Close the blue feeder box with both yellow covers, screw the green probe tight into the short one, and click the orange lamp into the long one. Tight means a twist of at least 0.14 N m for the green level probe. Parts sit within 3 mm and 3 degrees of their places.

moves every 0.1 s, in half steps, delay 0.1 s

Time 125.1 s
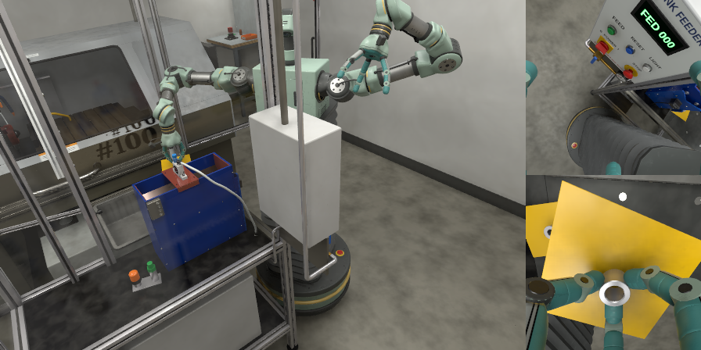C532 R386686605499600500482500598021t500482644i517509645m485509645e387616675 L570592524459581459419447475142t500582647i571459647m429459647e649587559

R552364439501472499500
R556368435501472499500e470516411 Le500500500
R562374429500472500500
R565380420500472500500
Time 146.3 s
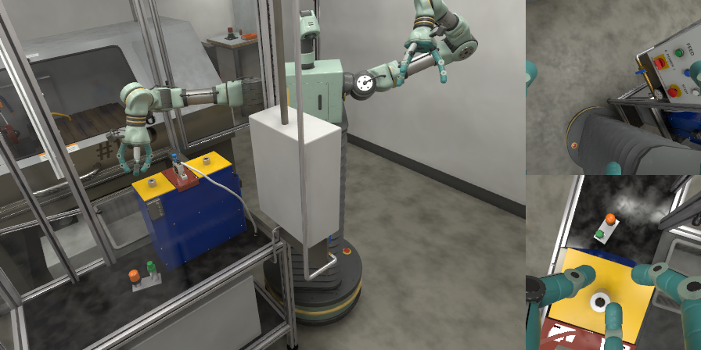C532 R382642506481594471460520590039t500473646i524514647m476514646e391612589 L615592530476581447433447448142t500582647i571459647m429459647e676587592

R466498548500508500500 B503505514
R472496543500506500500 B503504512
R479496535500504500500 B502503510
R483498528500504500500 B502503508
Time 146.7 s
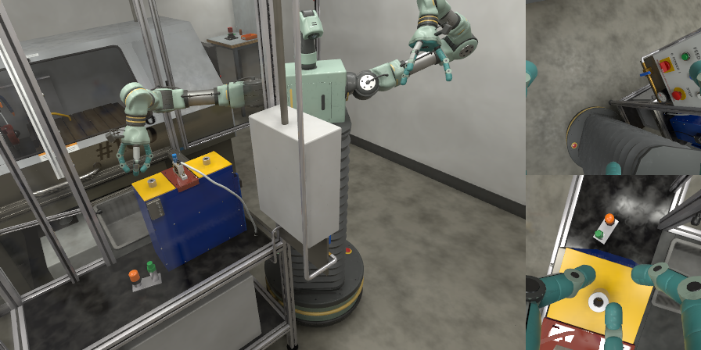C532 R382642506481594471461520590039t500473646i524514647m476514646e392613589 L620592532478581446435447446142t500582647i571459647m429459647e678587596

R486498523 B502502506
R492498514 B501501503
B500500501
R504498501 B500500501
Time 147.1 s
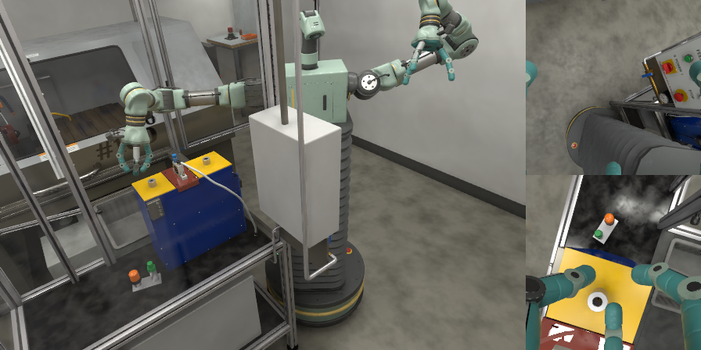C532 R382642507481594471461520590039t500473646i524514647m476514646e393613589 L621592532479581446436447445142t500582647i571459647m429459647e679587597

R504496504 B501500503
R500496511501502501500 B502501505
R493496521 B503501507
R489498531500504500500 B503501508
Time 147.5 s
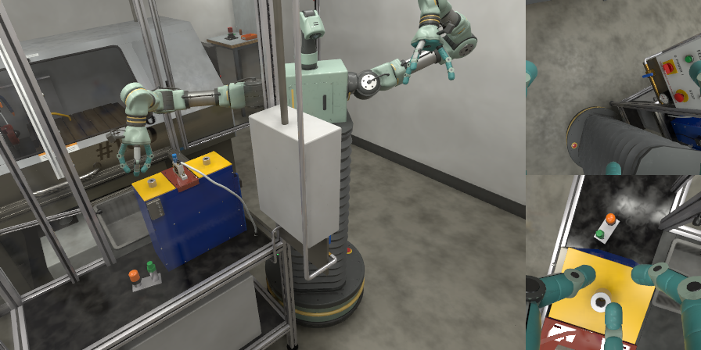C532 R383642505481594471460519590039t500473646i524514647m476514646e393614587 L622592533480581445437447444142t500582647i571459647m429459647e679587598

R485498538500506500500 B504501510
R479498547500506500500 B505502512
R476496552500506500500 B506502515
R475496557500508500500 B506502516
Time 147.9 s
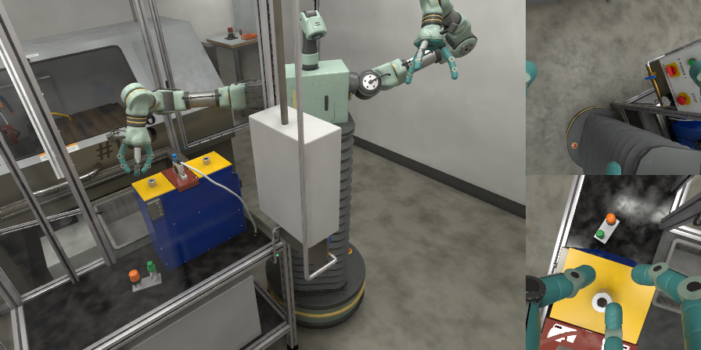C532 R383642505481594471460519590039t500473646i524514647m476514646e394614587 L625592533481581445438447442142t500582647i571459647m429459647e679587600

R472496562500508500500 B507502517
R468498567500510500500 B507503519
R465498572500510500500 B508503520
R467498577500510500500 B508503521
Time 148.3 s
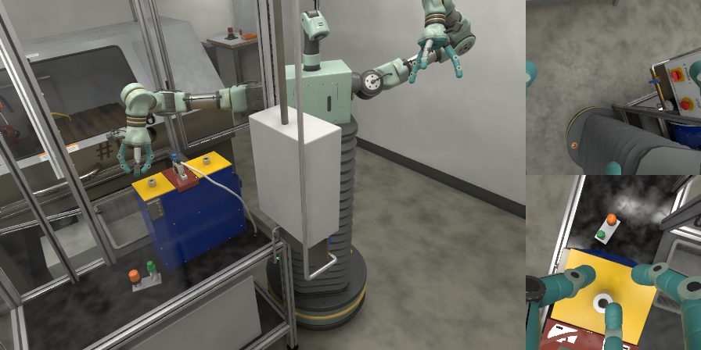C532 R383642505481594471460520590039t500473646i524514647m476514646e396616586 L630592535485581444442447438142t500582647i571459647m429459647e680587606

R464498582500510500500 B508503522
R462498584500510500500 B509503523
R461496585500512500500 B509503523
R461496585500512500500 B509503524
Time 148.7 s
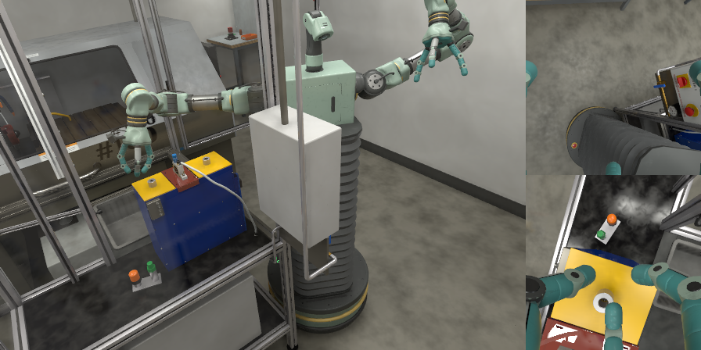C532 R383642505481594471460520589039t500473646i524514647m476514646e398617586 L635592538488581443446447435142t500582647i571459647m429459647e681587610

R460498587500512500500e509506568 B509503524
R460498589500512500500e513510566 B509503524
R458498588500510500500e512510565 B509503524
R460496587500510500500e513508564 B509503524
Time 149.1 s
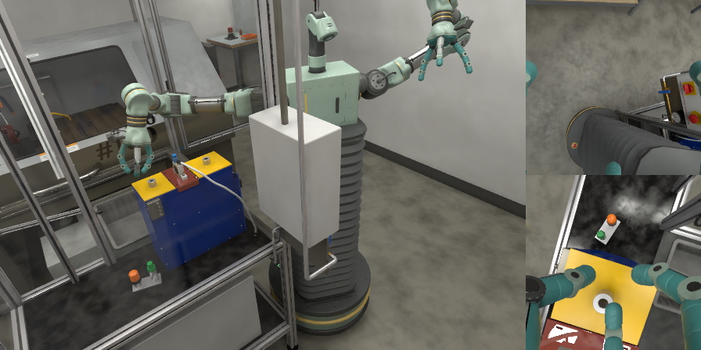C532 R383642505481594471460520589039t500473646i524514647m476514646e402618584 L641592541493581442451447431142t500582647i571459647m429459647e681586618

R461498585500512500500 B509503523
R462498584501512501500 B509503523
R464498579501510501500 B509503522
R465496575500510500500 B508503521
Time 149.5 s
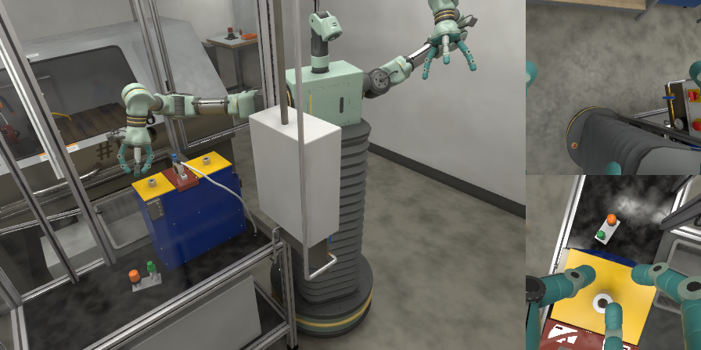C532 R383642505481594471460519590039t500473646i524514647m476514646e407619583 L646592545497581442456447428142t500582647i571459647m429459647e681587624

R466496571500510500500e514506551 B508503519
R468498569500510500500e513504547 B507503518
R471498564500508500500e513504544 B506502517
R473498558500506500500e512504537 B506502515
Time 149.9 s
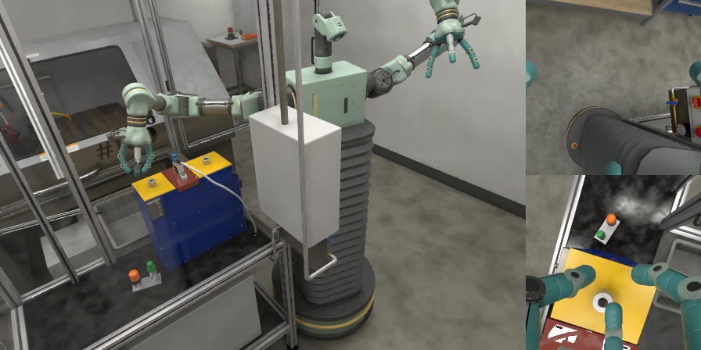C532 R383642505481594471460520590039t500473646i524514647m476514646e411619582 L650592547500581442460447426142t500582647i571459647m429459647e681587628

R475496551500506500500e510498532 B505502513
R478498543500506500500e509496528 B504501512
R483500537500506500500e509500525 B504501510
R486498531e507500521 B504501508
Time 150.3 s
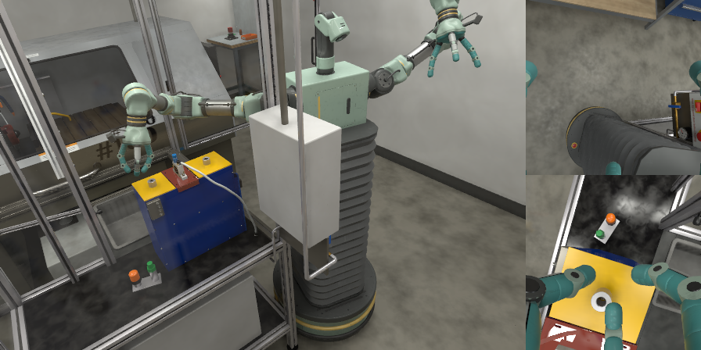C532 R383642506481594471460520590039t500473646i524514647m476514646e415620581 L653593550502581442463447424142t500582647i571459647m429459647e680587632

R492496523e504500513 B502501506
R494498514500502500500 B501500504
R496498510
hold
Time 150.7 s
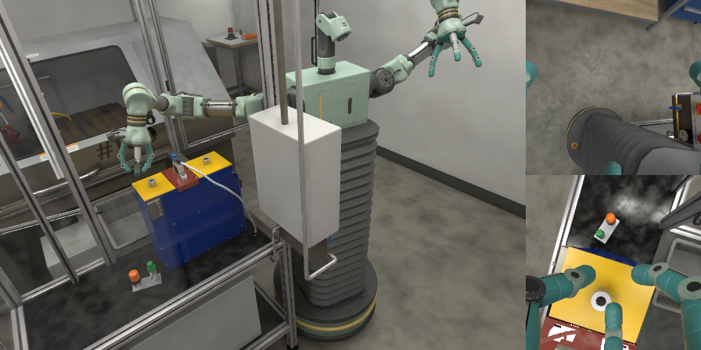C532 R383642506481594471460520590039t500473646i524514647m476514646e416620581 L654592550503581442464447424142t500582647i571459647m429459647e680587633

hold
hold
hold
R498508473508496497500
R494520446518490493500
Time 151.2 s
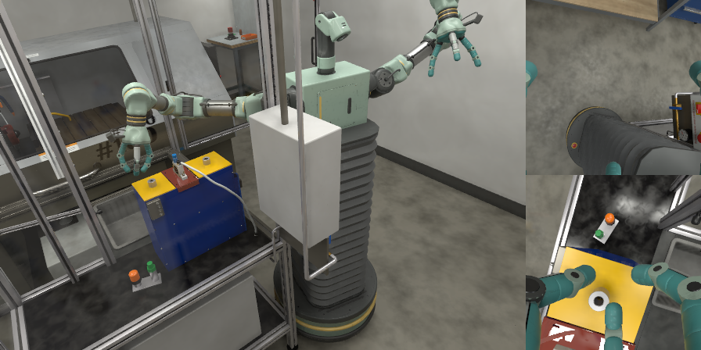C532 R382642506481594471461520590039t500473646i524514647m476514646e416620581 L654592550503581442464447424142t500582647i571459647m429459647e680587633

R491534418527484490500
R488544404531480488500e478464374
R487552402534476488500e485468361
R487556411532474490500e494480361
